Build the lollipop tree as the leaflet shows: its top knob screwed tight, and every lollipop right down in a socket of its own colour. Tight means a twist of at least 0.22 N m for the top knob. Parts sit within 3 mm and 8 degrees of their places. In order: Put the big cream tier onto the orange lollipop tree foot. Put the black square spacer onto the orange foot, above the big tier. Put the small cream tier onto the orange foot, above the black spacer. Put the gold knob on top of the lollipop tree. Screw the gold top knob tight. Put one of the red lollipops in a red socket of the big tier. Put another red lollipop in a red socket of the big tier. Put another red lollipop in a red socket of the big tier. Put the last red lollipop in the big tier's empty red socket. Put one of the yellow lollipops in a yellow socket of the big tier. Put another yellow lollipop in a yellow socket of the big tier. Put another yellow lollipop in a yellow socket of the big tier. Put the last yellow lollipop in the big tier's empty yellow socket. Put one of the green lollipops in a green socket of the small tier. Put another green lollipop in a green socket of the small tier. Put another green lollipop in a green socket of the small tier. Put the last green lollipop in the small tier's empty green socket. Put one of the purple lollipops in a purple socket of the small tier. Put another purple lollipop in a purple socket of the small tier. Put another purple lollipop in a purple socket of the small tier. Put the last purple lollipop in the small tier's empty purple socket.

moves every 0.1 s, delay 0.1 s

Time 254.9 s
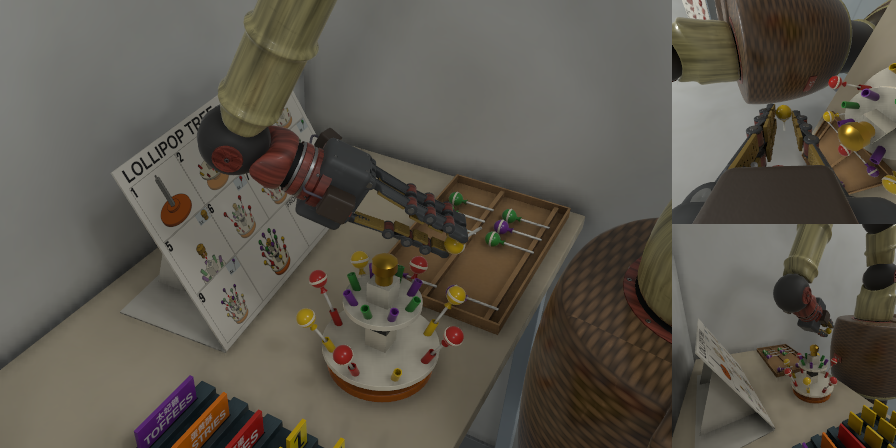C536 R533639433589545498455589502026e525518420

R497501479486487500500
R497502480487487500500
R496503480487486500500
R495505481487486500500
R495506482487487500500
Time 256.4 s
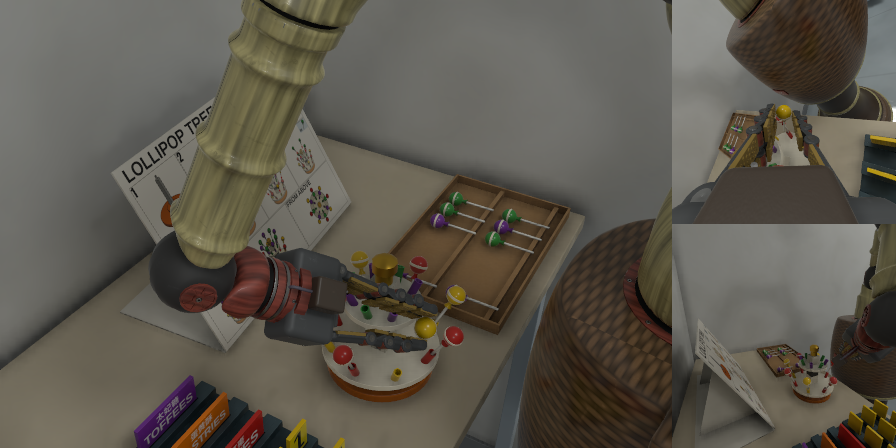C536 R522653408580553529491558419026e518524392

R496514500487487500500
R497513502488488500500
R498513504492492501500
R499513505
R500508504499499501500
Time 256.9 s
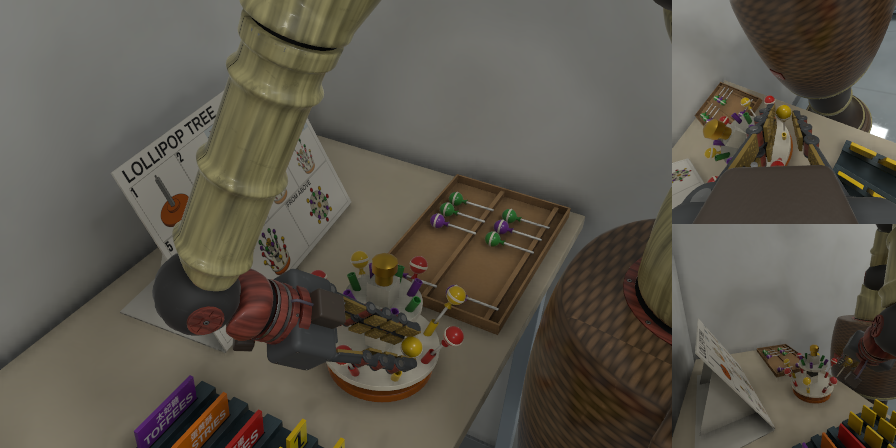C536 R519662408573559533510539409026e517527390

hold
hold
hold
hold
hold
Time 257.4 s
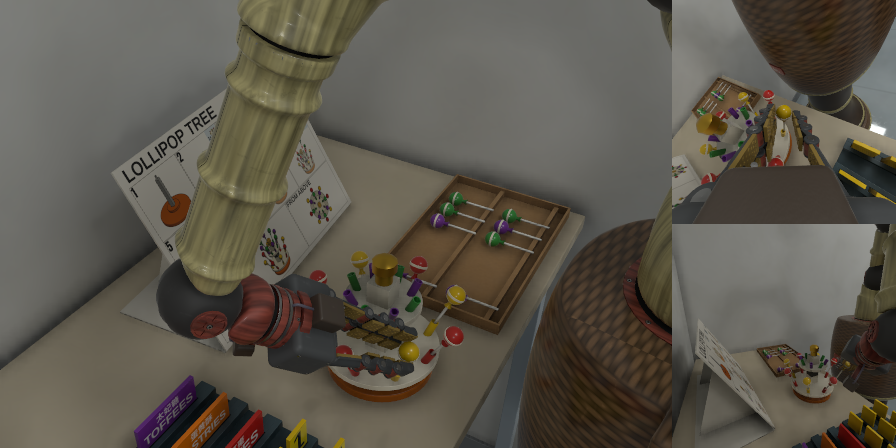C536 R519664409573560533510539408026e516528391

R502499501
hold
R502499501
hold
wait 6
R501500503
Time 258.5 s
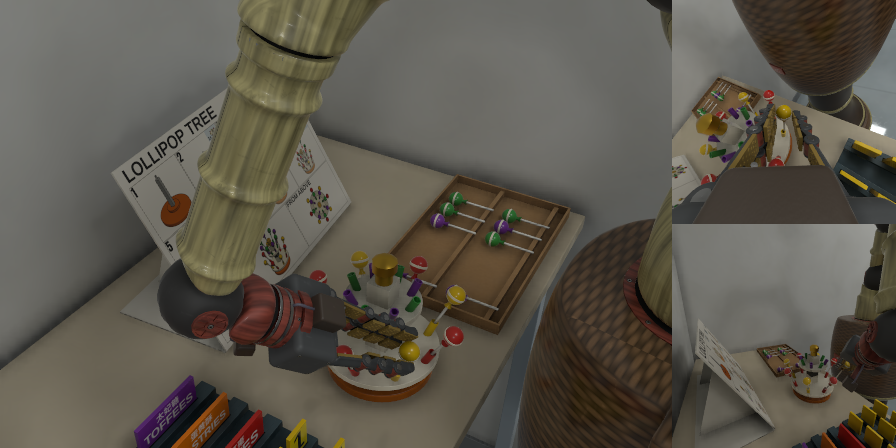C536 R519664409573560533510539408026e516528391

R501503505
R501507506
R501509505
R500510505
R500509505
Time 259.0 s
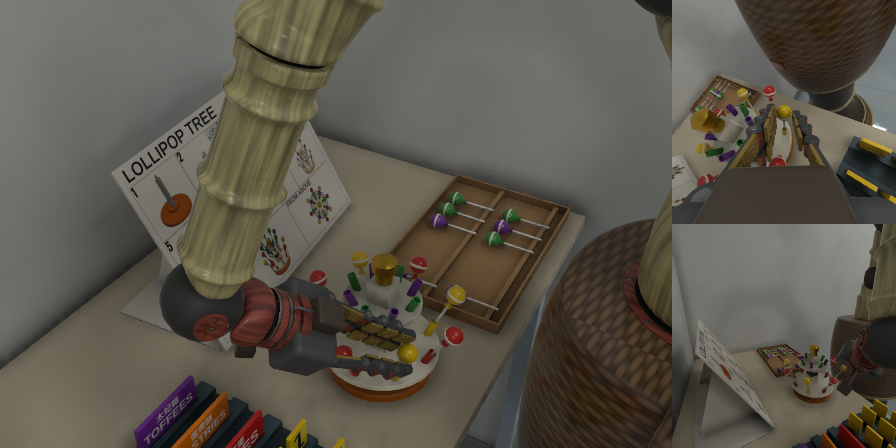C536 R519668412573560533510538408026e514531392

R501505503
hold
hold
R502499500500500500515
R501499500500500500506
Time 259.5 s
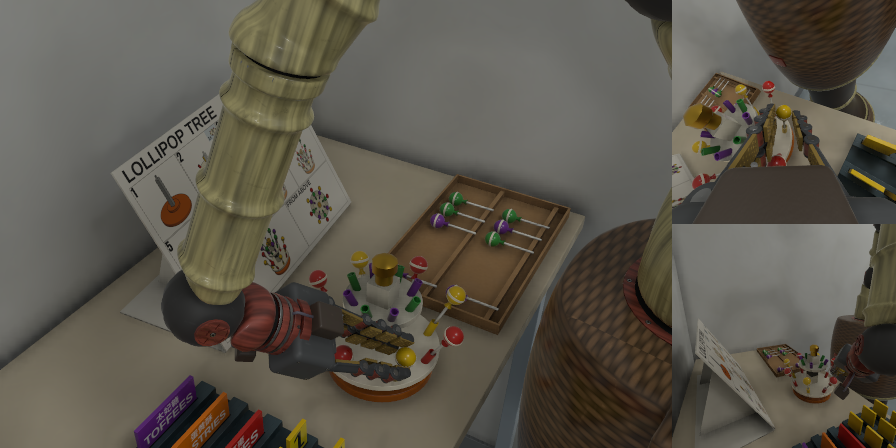C536 R519670413573560533510539408026e513533393

hold
hold
R501497500
R499491497
R496483493501501500500
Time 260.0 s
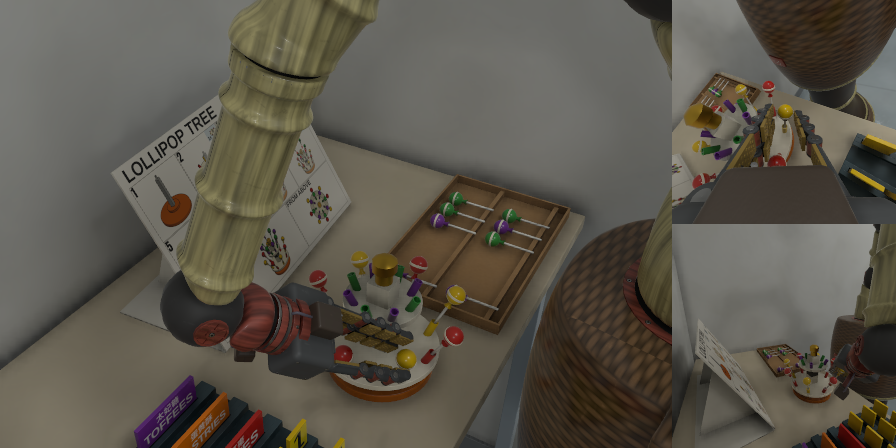C536 R518670413573560533510539408032e513533393

R496477493505505500500
R499474495509509501500
R505474501512512501500
R510473506513513501500
R513475510514514501500
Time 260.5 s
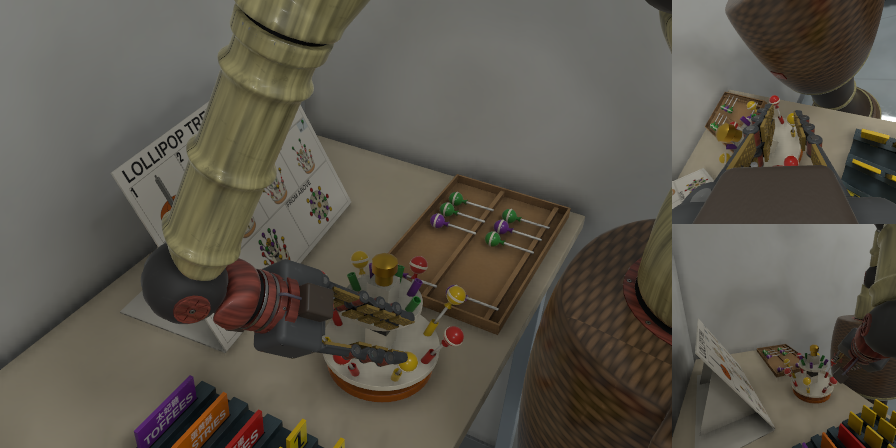C536 R518658411576557531497551414032e516527393

R514477513514514501500
R515480515514514500500
R515482517514514500500
R516484519514514501500
R517486520513514501500
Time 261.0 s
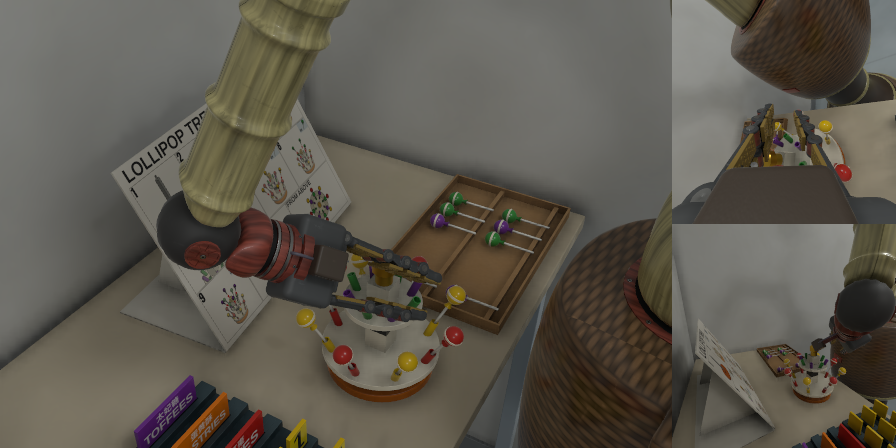C536 R525647419582551524476571433032e520521400

R517488521513514501500
R517490522513514501500
R517492523514514500500
R517493523514514500500
R516495523513514501500
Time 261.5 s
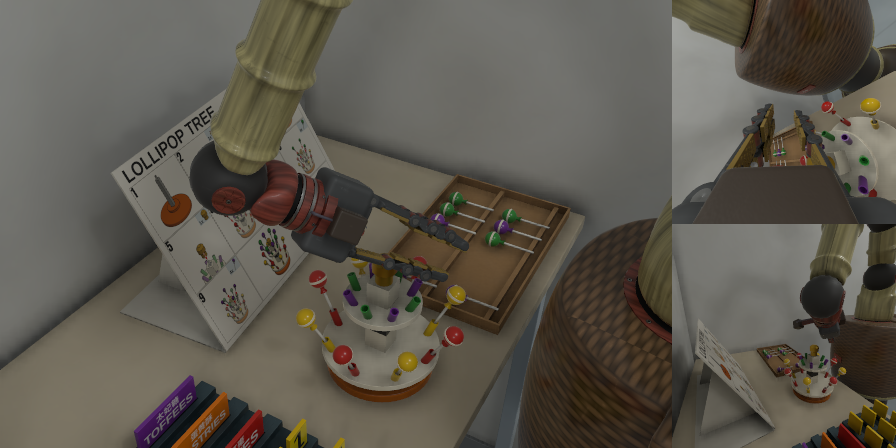C536 R533643430587548514460583461032e524517411

R516496524513514501500
R516498524513514501500
R516499524513514501500
R515500524513514501500
R515501524513514500500
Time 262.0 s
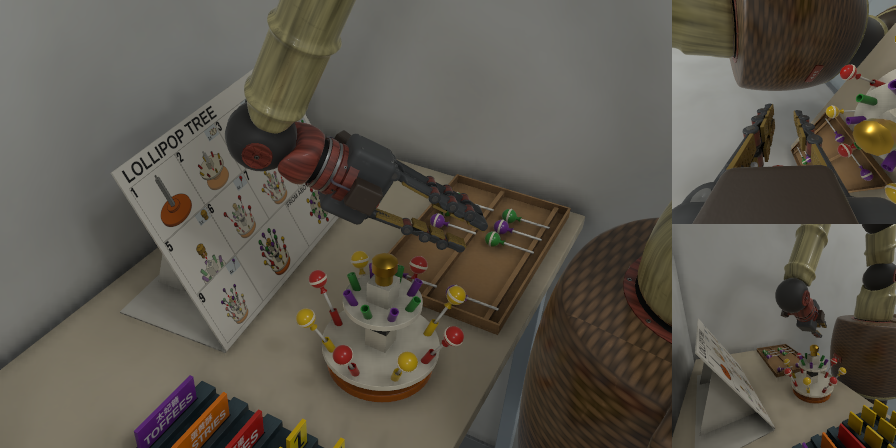C536 R541642443588548502452587494032e528516424

R515502524513514500500
R514503525513514501500
R514503525513514501500
R514504524513514501500
R514506523513514500500
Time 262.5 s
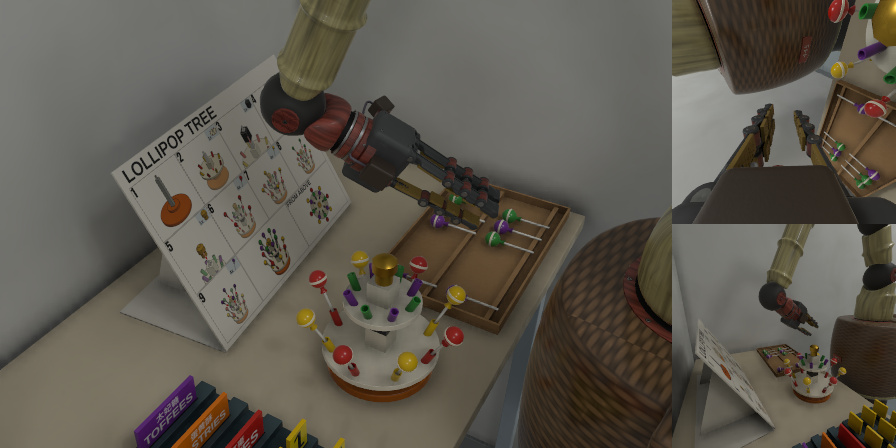C536 R548644456586550489454584527032e533517437

R513507523513514500500
R513507524513514501500
R512507524513515501500
R513508523512515500500
R512510522513514500500
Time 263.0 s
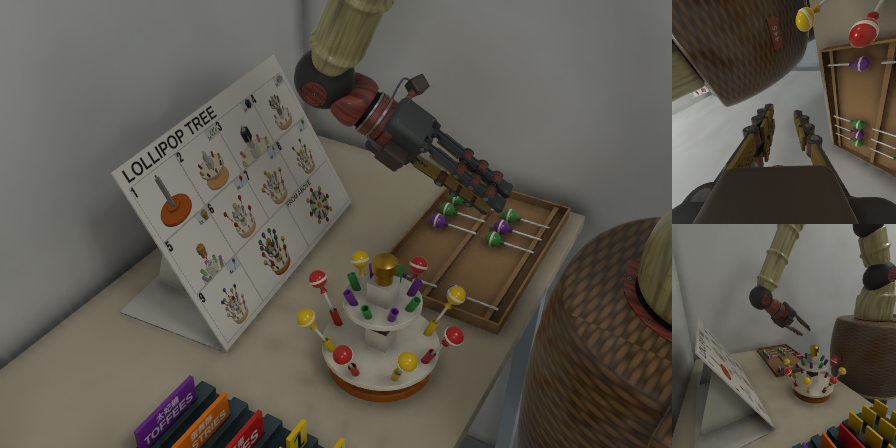C536 R554649469581554478466574558032e539520449

R511510522513514500500
R511510522513514500500
R510511522513514500500
R510512521513514500500
R510512520513514500500
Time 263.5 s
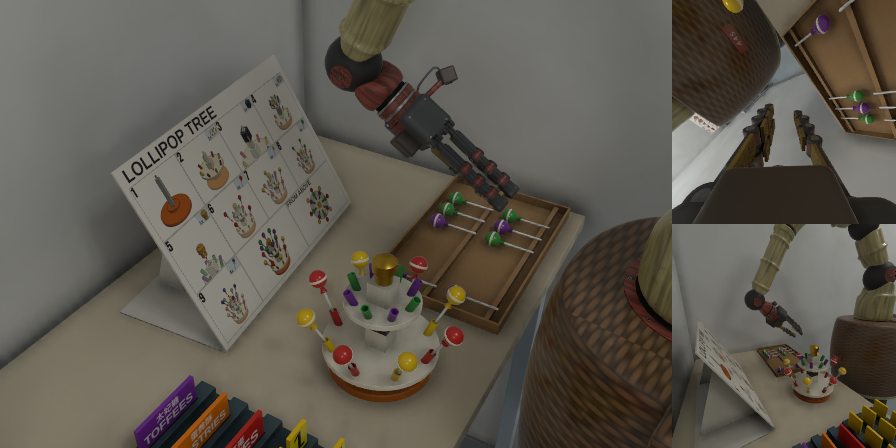C536 R559655481574560470485558580032e545523459

R509513520513515500500
R509514519513515500500
R508514519513514500500
R507515518513514500500
R506515518513514500500
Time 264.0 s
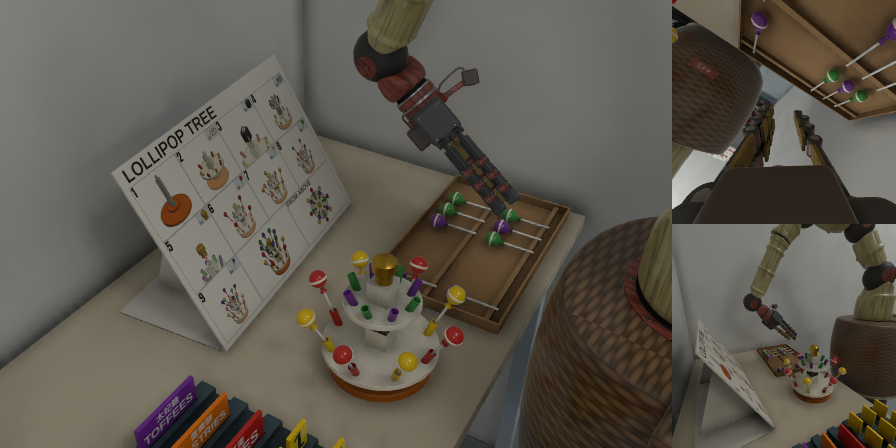C536 R563663492566567466509538592032e551527468

R506516516513514499500
R505517516513514499500
R505518514513515499500
R504518514514515499500
R503519511513514499500
